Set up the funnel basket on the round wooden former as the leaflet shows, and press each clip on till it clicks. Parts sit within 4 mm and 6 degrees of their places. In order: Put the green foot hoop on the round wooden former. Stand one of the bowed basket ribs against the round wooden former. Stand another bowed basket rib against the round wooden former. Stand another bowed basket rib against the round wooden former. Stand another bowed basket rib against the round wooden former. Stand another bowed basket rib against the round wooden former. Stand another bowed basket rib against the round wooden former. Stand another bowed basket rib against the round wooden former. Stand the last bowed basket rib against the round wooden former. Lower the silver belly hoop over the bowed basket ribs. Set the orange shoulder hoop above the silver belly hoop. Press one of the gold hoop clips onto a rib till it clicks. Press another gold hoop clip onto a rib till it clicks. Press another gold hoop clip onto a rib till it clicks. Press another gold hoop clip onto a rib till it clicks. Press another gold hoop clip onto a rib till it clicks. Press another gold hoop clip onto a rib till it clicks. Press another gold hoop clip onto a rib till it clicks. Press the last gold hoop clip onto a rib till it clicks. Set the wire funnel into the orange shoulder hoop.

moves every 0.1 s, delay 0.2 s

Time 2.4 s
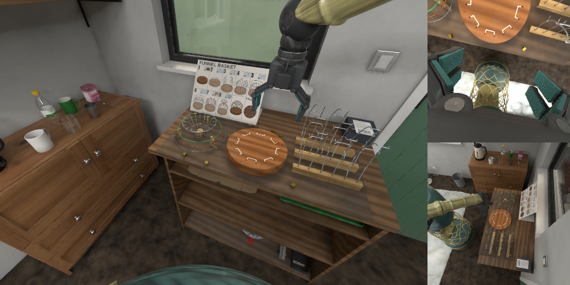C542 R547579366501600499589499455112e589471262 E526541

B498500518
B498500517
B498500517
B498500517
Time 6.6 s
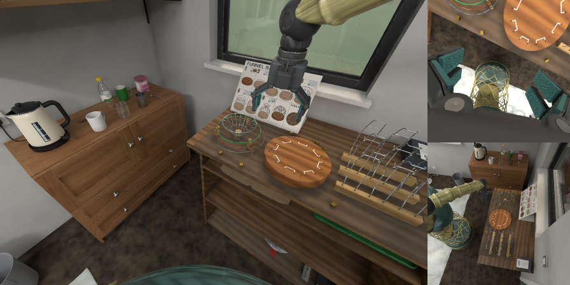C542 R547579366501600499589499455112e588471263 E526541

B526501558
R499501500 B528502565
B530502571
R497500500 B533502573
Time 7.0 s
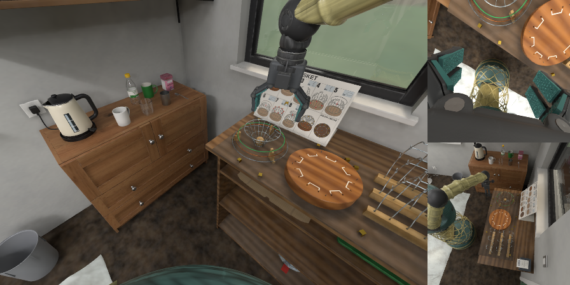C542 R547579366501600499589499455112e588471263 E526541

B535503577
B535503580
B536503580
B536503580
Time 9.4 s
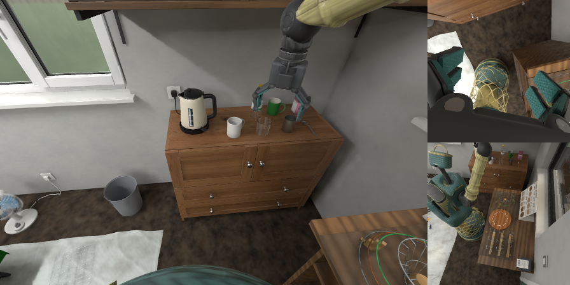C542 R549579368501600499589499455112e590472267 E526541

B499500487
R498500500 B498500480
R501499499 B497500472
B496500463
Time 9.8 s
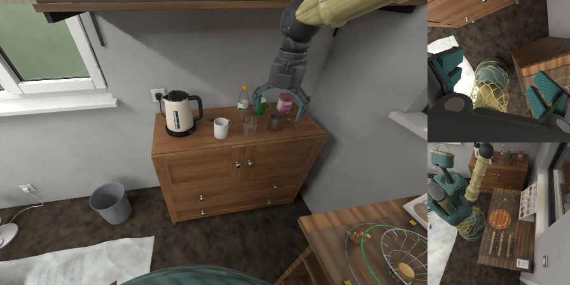C542 R549579368501600499589499455112e591472267 E526541

B495500454
R500500499 B494500446
R501500499 B493500438
B493501432
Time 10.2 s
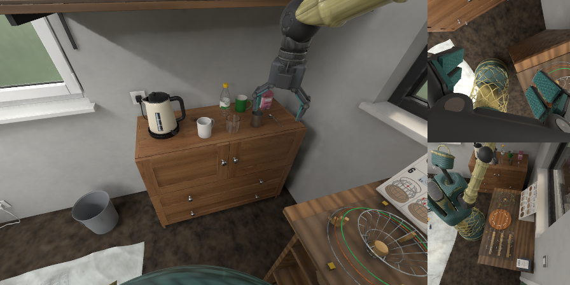C542 R549579368501600499589499455112e590472267 E526541

B492501428
B492501424
B492501421
R500500500 B492501419
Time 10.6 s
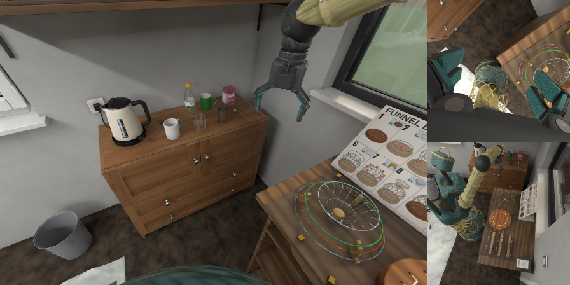C542 R549579368501600499589499455112e590472267 E526541

B492501419
B492501419
B492501421
B492501425
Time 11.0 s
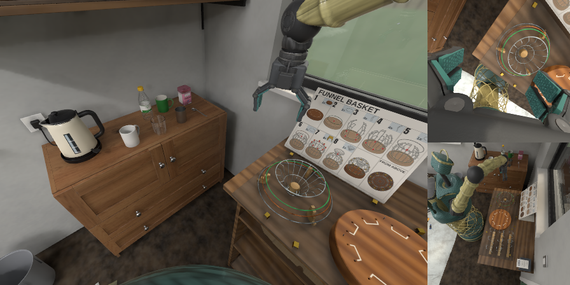C542 R549579368501600499589499455112e590472267 E526541

B493501429
B494501433
B494501439
B495501446
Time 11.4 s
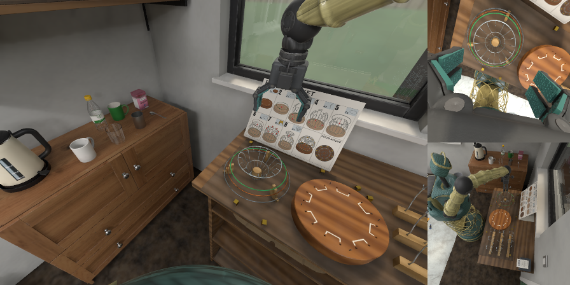C542 R549579368501600499589499455112e591472267 E526541

B496501454
R498500501 B496501462
B497501471
B499501480
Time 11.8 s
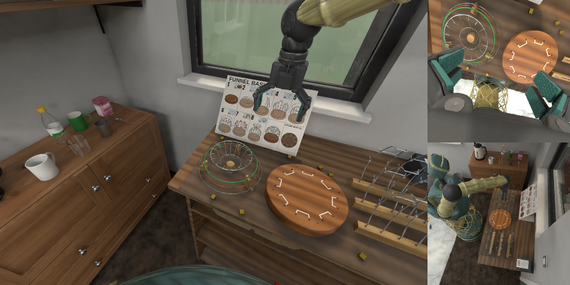C542 R549579368501600499589499455112e591472267 E526541

B500501489
R499500501
hold
hold
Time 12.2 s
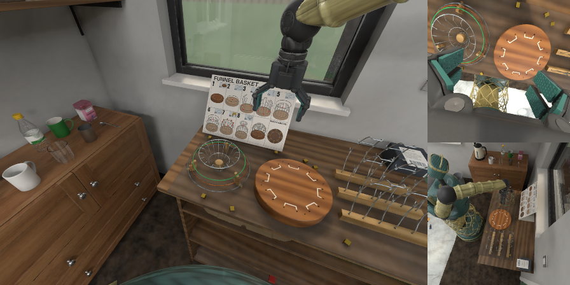C542 R549579368501600499589499455112e590472267 E526541

R499500500
hold
hold
R500500500
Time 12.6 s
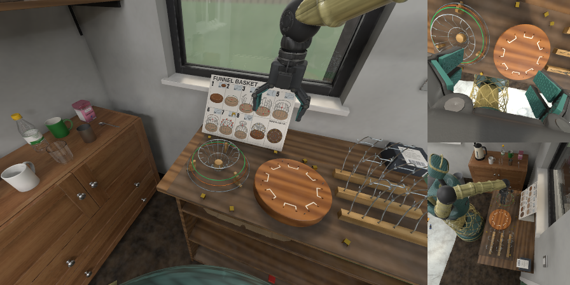C542 R548579368501600499589499455112e590472267 E526541

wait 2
B500500500
E490501
E464503
E431506
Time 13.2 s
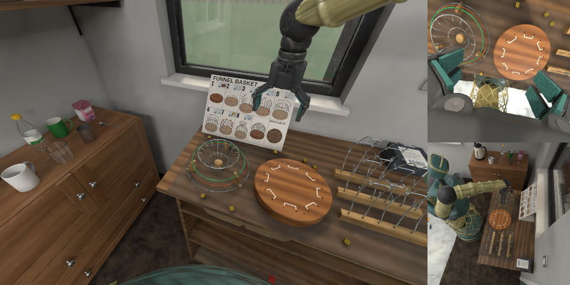C542 R548579369501600499589499455112e590472267 E526541

E403508
E390509
E398509
E425507
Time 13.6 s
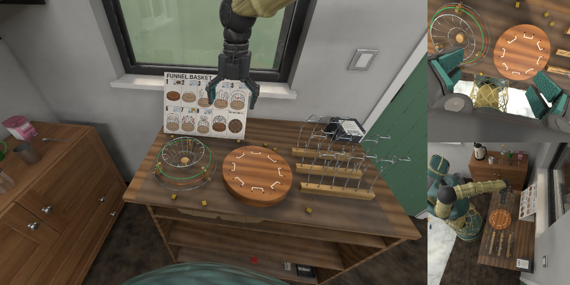C543 R506578377501600500599499483112e576471292 E509543

hold
hold
hold
hold
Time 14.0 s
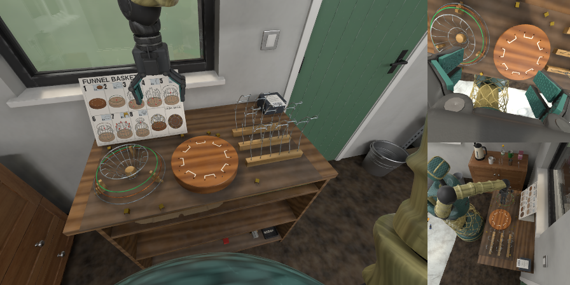C545 R461578372501600500599499514112e553471312 E492544

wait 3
R499500499
R496500498500499500500e501503505
R491500495499498499500e503508512
R486499492499497499500e504512519
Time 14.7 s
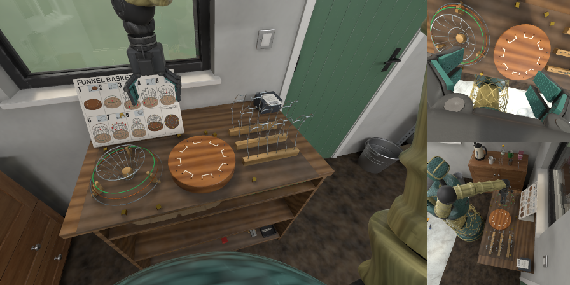C545 R459578371501600500599499515112e552471313 E491544

R481497491499496500500e506517524
R480495490499496500500e507520528
R481493491500497500500e508523529
R483491494500497501500e508523528
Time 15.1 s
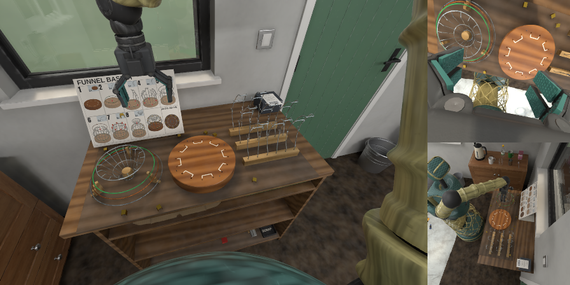C545 R452577368502600499598498520112e554476320 E491544

R485490496500498502500e508522525
R489490498501499502500e507519520
R493493498e505513514
R497496499e503507507
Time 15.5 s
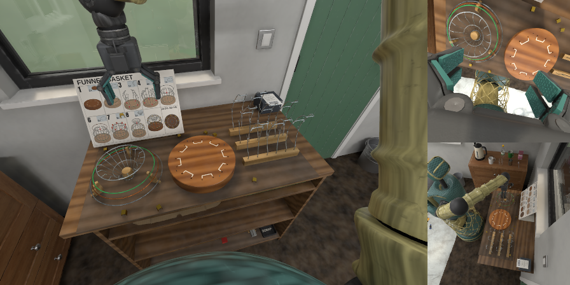C545 R445573366501600499597500524112e557485332 E491544

hold
hold
hold
R498508503500497500460
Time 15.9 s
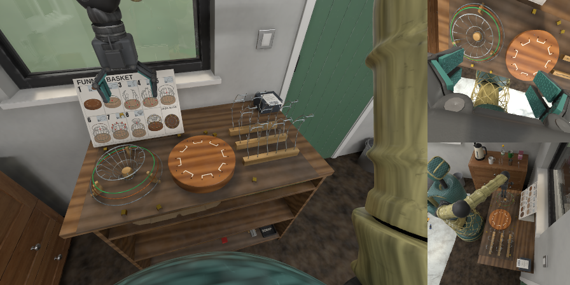C545 R444571365500600500597500524112e558489335 E491544

R495518506500492501460
R492531511500487501460e495520520
R491540514499483501460e493528526
R489547516499480502460e491533528
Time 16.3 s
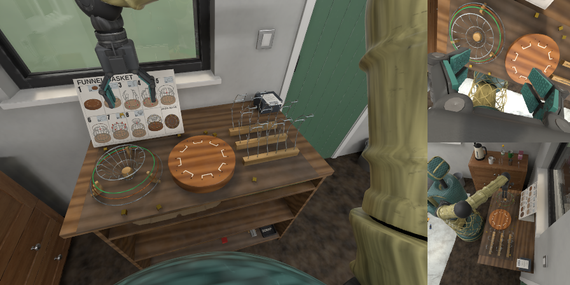C545 R443576367499600500595501532086e557491338 E491544

R488549517500478502460e490535527
R488550517500478502465e488537527
R487551516500478502500e488539526
R487552517499478502500e487540524
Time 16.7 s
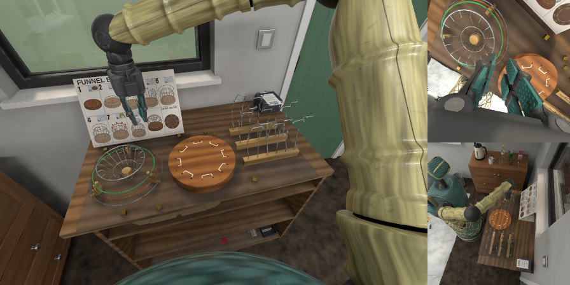C545 R438597374498600498581503559013e554504349 E491544

R489551516499479501500e487540521
R491549512500483501500e488535517
R493546507500488501500e490530514
R496535503e493521509
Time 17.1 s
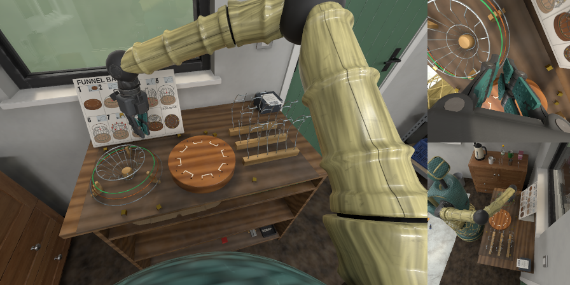C545 R433619381497600495558506581011e548522360 E491544

R498524500501498501500
R499511499
R500502499
hold
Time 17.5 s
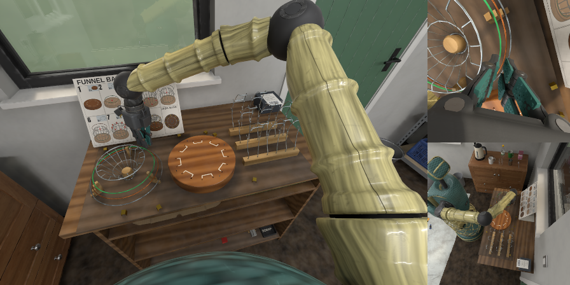C545 R432633382497600495551506586011e544532364 E491544

hold
R499505500
R498510499500501499500
R498515498
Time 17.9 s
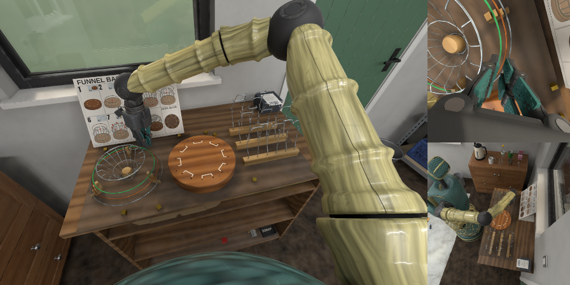C545 R432633382496600495551506586011e544532364 E491544

R498516498
R499514499e498510504
R499511499
R500506500
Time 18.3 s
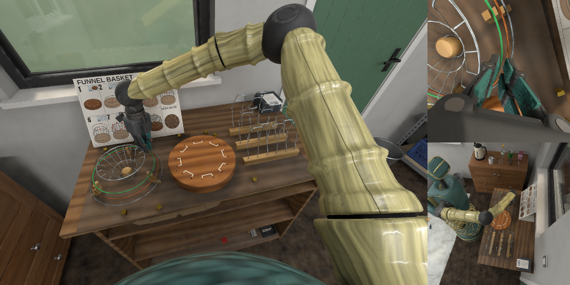C545 R431639382497600495552506585011e542534365 E491544

hold
hold
R500500499500500500490
hold
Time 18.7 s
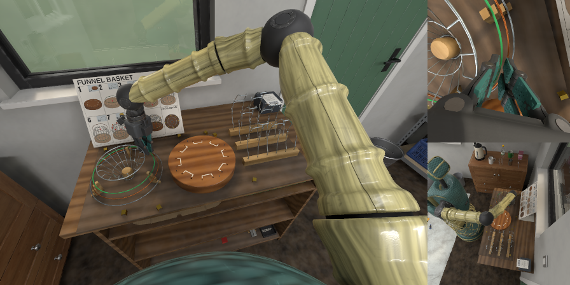C545 R431642382497600495552506585011e541536366 E491544

hold
hold
R500496500502500499500
R499490499505500497500
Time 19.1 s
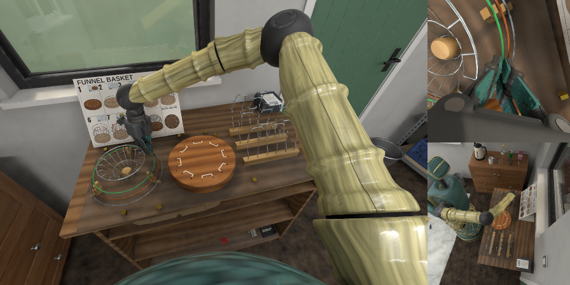C545 R431642382497600495552506585004e541536366 E491544

R498483498509500494500
R498479496513500492500
R498479496515500491500e473464478
R498482496516500490500e469468476
